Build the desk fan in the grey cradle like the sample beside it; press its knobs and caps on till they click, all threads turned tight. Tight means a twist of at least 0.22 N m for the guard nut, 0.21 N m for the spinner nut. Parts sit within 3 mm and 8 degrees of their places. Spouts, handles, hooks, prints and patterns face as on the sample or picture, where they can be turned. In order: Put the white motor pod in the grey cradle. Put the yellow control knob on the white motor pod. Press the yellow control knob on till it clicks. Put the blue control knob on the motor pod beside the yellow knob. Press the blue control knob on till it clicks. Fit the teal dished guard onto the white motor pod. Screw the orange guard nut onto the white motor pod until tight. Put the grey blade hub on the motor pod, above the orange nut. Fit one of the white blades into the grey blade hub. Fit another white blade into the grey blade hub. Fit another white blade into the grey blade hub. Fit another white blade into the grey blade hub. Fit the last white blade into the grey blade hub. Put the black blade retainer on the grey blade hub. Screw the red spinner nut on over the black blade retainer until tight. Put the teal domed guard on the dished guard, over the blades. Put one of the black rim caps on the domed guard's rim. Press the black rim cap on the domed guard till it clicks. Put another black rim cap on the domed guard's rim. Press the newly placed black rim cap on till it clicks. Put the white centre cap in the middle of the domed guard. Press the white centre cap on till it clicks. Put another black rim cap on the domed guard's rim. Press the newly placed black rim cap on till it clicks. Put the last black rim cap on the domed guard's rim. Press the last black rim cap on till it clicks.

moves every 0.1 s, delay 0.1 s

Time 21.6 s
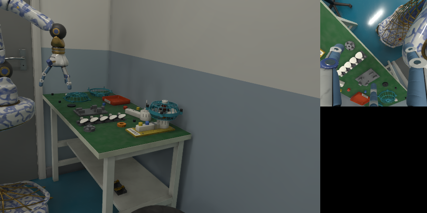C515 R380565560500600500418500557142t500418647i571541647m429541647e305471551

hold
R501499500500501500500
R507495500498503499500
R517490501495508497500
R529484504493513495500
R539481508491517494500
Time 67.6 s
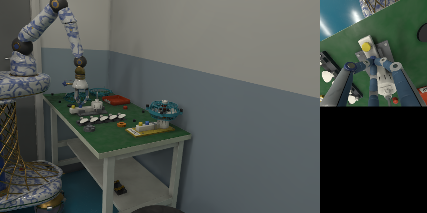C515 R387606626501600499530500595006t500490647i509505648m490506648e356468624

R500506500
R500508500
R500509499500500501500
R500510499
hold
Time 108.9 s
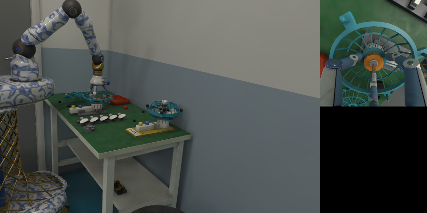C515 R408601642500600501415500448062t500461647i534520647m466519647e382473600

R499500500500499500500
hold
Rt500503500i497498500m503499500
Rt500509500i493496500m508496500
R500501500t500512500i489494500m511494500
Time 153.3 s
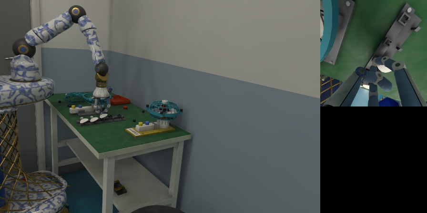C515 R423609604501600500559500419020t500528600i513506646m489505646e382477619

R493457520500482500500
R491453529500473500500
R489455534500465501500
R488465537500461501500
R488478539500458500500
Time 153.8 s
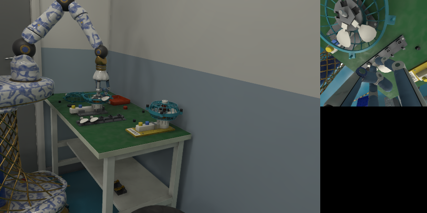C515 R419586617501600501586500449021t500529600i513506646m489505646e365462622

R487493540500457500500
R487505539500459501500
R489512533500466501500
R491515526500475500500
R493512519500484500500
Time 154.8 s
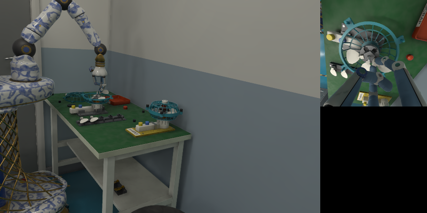C515 R411587643500600501592500539021t500529600i513506646m489505646e361462626

hold
hold
hold
hold
R501502500500499500500
R503504500
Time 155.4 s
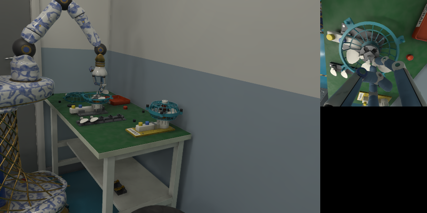C515 R411588643500600501592500539021t500529600i513506646m489505646e362462627

R503504500500499499500
R501504500
R499504500
R499505499
R499505499
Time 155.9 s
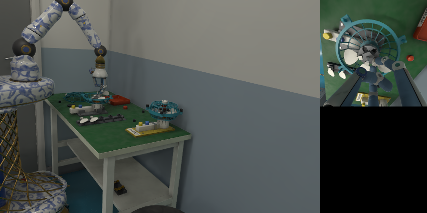C515 R412590643501600501592499540021t500529600i513506646m489505646e363463627

R499505500
R500505500
R500505500
R500504500
R500504500
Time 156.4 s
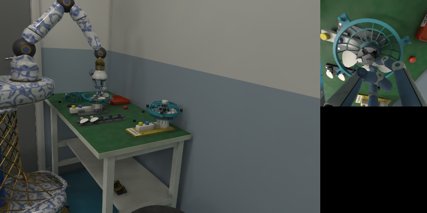C515 R412593643501600501592499540020t500528600i513506646m489505646e364465628

R500504500
R500505500
hold
R500500500t500499499
Rt500499500i496499499
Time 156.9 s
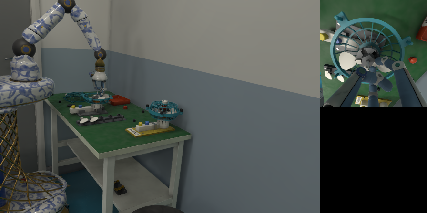C515 R412594643501600501592499540020t500528600i513505646m488505646e366466628

hold
Rt500500501
Ri495500498
Rt500499499
R499500499i504502500m496502500
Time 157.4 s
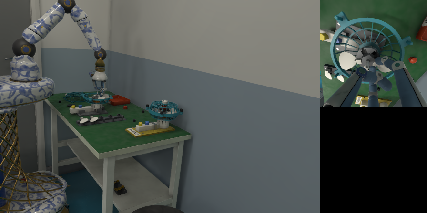C515 R412594643501600501592499540020t500528600i513505646m489505646e366466628

hold
Rt500500498i504502499
Rt500500499i504502500m496502500
Rm496502500
Rt500500501i501501501m498502500
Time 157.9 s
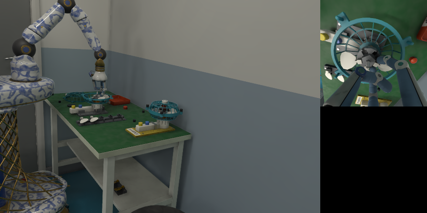C515 R412594643501600501592499540027t500527598i518508646m483508646e366466628

Rm499501500
Rt500501502
Rt500501502i499500500
Rt500501502i499499500
Rt500501502
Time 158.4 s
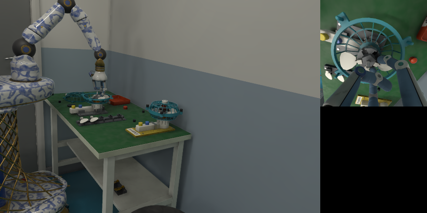C515 R412594643501600501592499540028t500528601i517508646m482509646e366466628

hold
Rt500500501i500499501
R500499500i501500501
R500492500
R500482499500501500500i501501500
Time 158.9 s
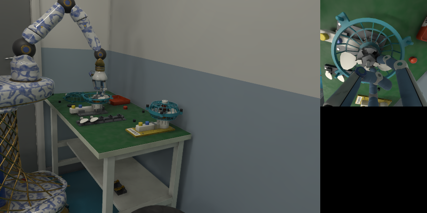C515 R412593643501600501592499540029t500528602i518507647m482509646e365465628

R501475490500507500500i500501499
R502473478500515501500m501500501
R503481462500529501500i499501500m501501501
R504495449500543500500
R503510444499550500500
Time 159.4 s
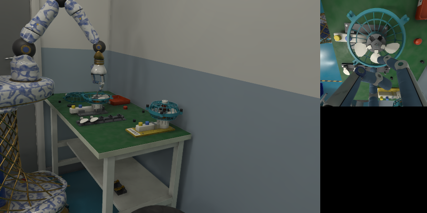C515 R412583630501600501600499507029t500528602i517509646m483509647e359459622

R501520444499551501500
R500530448500546501500
R500538453500540500500
R499539463499530500500
R499535474499520500500
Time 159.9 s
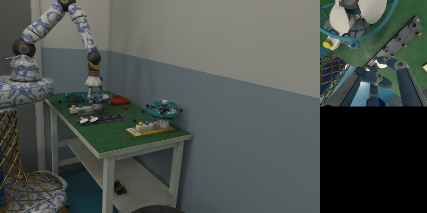C515 R412598602500600501570501429028t500528602i517509647m483510647e370464616

R499524483499511499500
R499514490500506499500
R499507495
hold
R500500500500500500500
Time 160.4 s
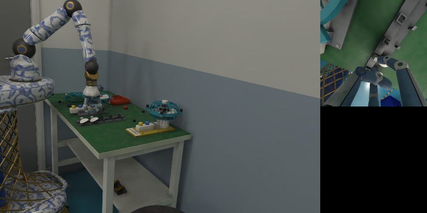C515 R411608595500600500558500418028t500528602i517509647m483510647e380472611

hold
hold
hold
hold
R501508500
R502515500
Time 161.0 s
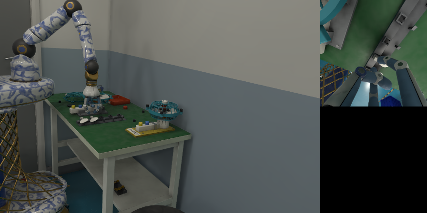C515 R411609595500600500558500418028t500528602i517509647m483510647e380472611

R501515501
R500510500
R500505500
R500501500
hold
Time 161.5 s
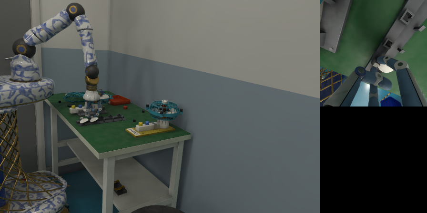C515 R412614595500600500558500418028t500528602i517509647m483510647e384476609

hold
Ri496498500m504498500
Ri494497499m505497499
Ri494497498m506497498
Ri493497498m506496498
R500500500i493497497m506496498
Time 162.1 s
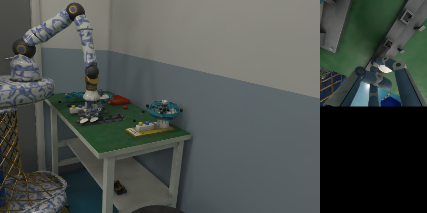C515 R412614595500600501558500418023t500528602i513507646m487508646e384476609

Rm506497498
Rm507498497
hold
Rt500500498
Rt500499499
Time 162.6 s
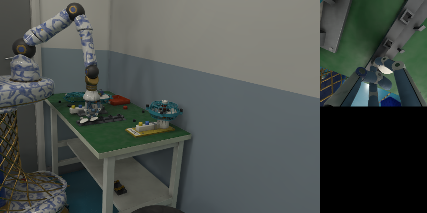C515 R412614595500600500558500418020t500528601i512505646m488506646e384476609

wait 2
R500495500
R500489500
R499481501
R499474502500499500500
R500466505500494500500
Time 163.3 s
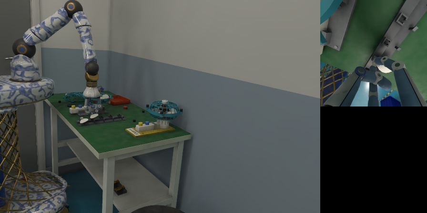C515 R412606596501600501558500419020t500527602i512505646m488505646e379471611

R500461510500487500500
R499463520499474500500
R499468529499462501500
R499475532500455501500
R498481531500451500500
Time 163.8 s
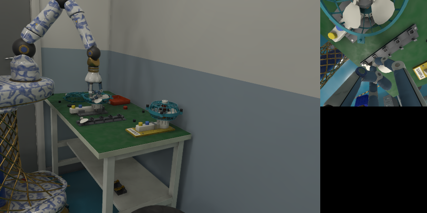C515 R412589606501600500588500453019t500527602i512505646m488505646e366461615

R498485531500450500500
R498487530500451501500
R498487530500450501500
R497487529500451500500
R496487529500451500500
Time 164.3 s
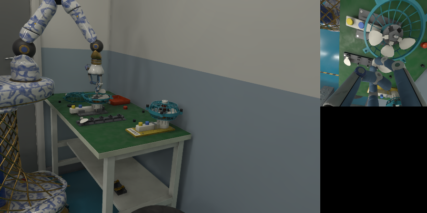C515 R411580624501600500584500554019t500527601i512505646m488505646e358456614

R496488529500451500500
R496491530501452500500
R495495529501455501500
R496503526500461500500
R496511523500468500500
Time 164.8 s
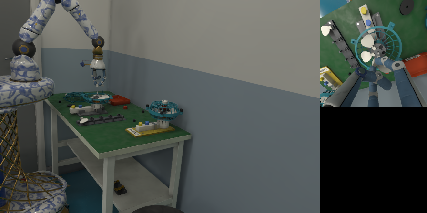C515 R409577640501600500513500599019t500527602i512505646m488505646e357456615

R496519516500478500500
R498524509500488500500
R499520505501495500500
R500512502501498500500
R500505500
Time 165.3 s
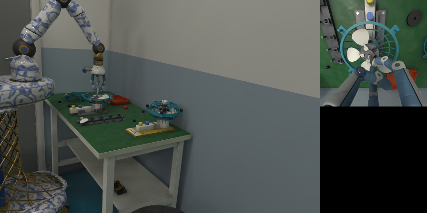C515 R408587646500600500490500599019t500527601i512505646m488505646e364461619

hold
hold
hold
hold
R499501500500502500500
R499503501500504500500
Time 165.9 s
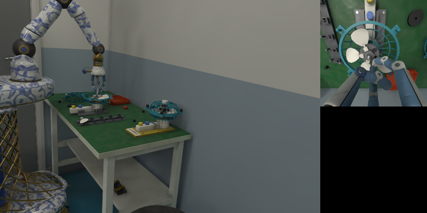C515 R408587646500600501490500600019t500527602i512505646m488505646e364461619

R499505501500504500500
R500505501
R500505500
R500505500
R500505499
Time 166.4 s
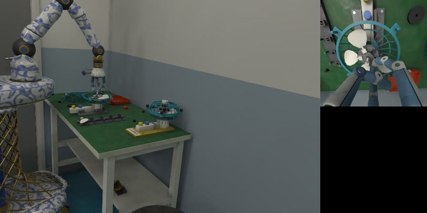C515 R408590646500600500494500600019t500527602i512505646m488505646e365462620

R500504499
R500504499
R500505500
R500505500
R500505500
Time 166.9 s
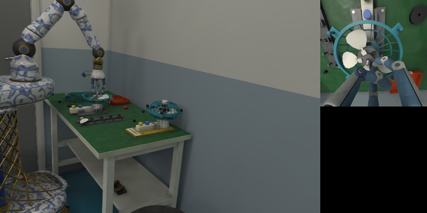C515 R408593646500600500494500600019t500527602i512505646m488505646e367463621

R500505500
R500505500
R500504500
R500500500t500500499
R500499499t500501499i495499498m505499498
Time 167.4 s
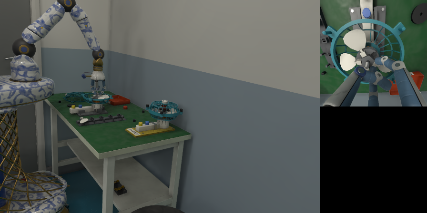C515 R408594646500600500494500600019t500527601i512505646m488505646e368464621

hold
Rt500499498
Rt500499499
Rt500499499
Rt500500499i504502500m496502500
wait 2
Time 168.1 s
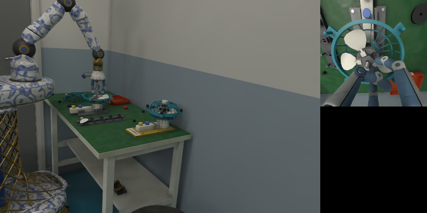C515 R408594646500600501494500600020t500527599i513505646m487506646e368464621

Ri504503500m496503500
Rt500500501i502502500m498502500
Rt500501502i500502501m499502501
Rt500501502
Rt500501503
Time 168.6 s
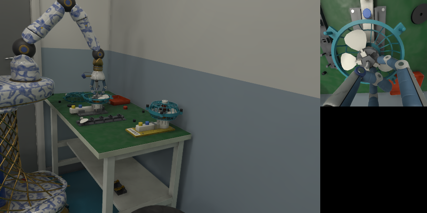C515 R408594645500600500494500600028t500527599i517509646m483509646e368464621

Ri499501500
hold
Ri499502500
Ri500501500
Ri501500500
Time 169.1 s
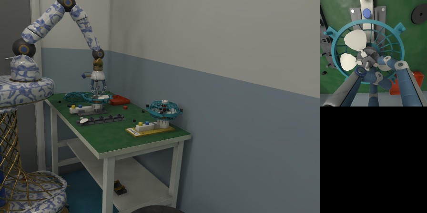C515 R408594646500600500494500600028t500528602i516510646m483510647e368464621

Ri501499501
R500493500i501499500
R500484499500501500500
R501476492500509500500
R503471483500519500500
R503476473500532500500
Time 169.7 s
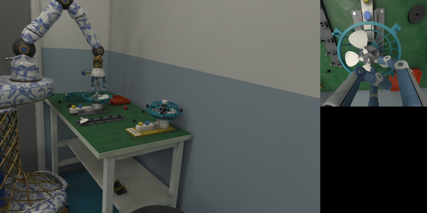C515 R408586643501600501504499600029t500528602i517509646m483510647e362459617

R503486465500543501500
R503495463500548501500
R502500464499549500500
R499503464499549500500
R498504465500549500500
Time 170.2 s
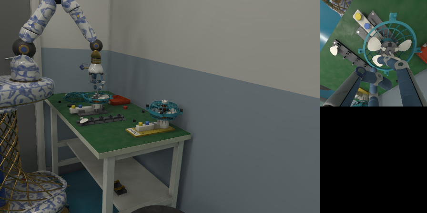C515 R409581624501600500577499564029t500529602i517509646m483510647e357456613

R496507465500550500500
R495511465499550500500
R494517464499550501500
R492523463500549500500
R491531462500546500500
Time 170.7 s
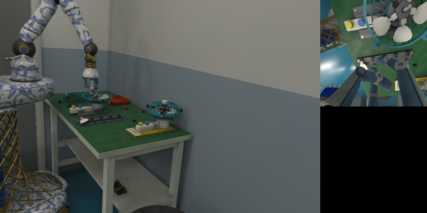C515 R406587607500600500599500483029t500529602i517509646m483510647e360457612

R490537464500542500500
R491536470499533500500
R492529477499523500500
R494520484500515499500
R496512490500509499500
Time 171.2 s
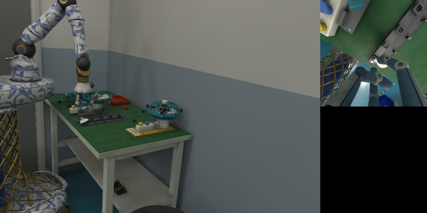C515 R400606588500600500562500421029t500528602i517509646m483510647e377467602

R498505496
R500501500
R500500500500500500500
hold
hold
